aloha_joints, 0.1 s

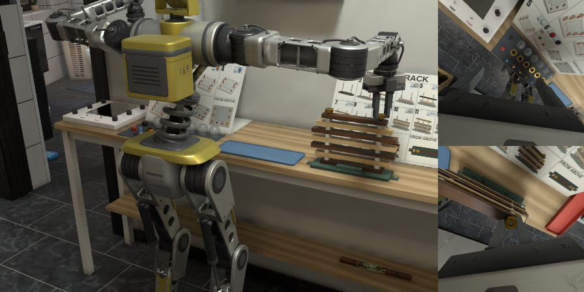R joints 98 104 -99 102 88 -90 139, 285 -543 202, 0 0 -100, 63 -77 0, 24. L joints 144 86 -125 120 -78 105 -118, 320 380 315, 0 0 -100, 48 -88 0, 110. Torso joints 450. Base. Camera -1189 -851 670, 80 47 -36, 50 -87 -4
[2.511, 1.509, -2.180, 2.089, -1.356, 1.834, -2.052, 1.00, 1.709, 1.813, -1.723, 1.784, 1.537, -1.566, 2.431, 0.22, 0.450, 0.000, 0.000, 0.000]

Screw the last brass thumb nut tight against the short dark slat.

[2.511, 1.508, -2.180, 2.088, -1.355, 1.834, -2.052, 1.00, 1.702, 1.815, -1.717, 1.788, 1.534, -1.558, 2.886, 0.18, 0.450, 0.000, 0.000, 0.000]
